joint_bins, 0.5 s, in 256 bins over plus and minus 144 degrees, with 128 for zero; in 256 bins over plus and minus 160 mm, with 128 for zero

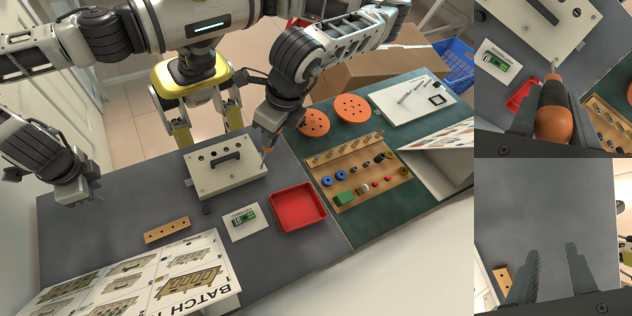R joints 100 97 -98 127 -89 93 -55, 291 -392 912, 0 0 -100, -100 9 0, 30. L joints 103 17 -83 96 103 -99 -77, 398 12 1020, 0 0 -100, -38 92 0, 29. Torso joints 359. Base. Camera 606 -212 1451, -40 26 -88, 48 88 5

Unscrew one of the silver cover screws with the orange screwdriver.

128 128 128 128 128 128 128 69 129 129 126 130 129 130 152 3 128 128 128 128
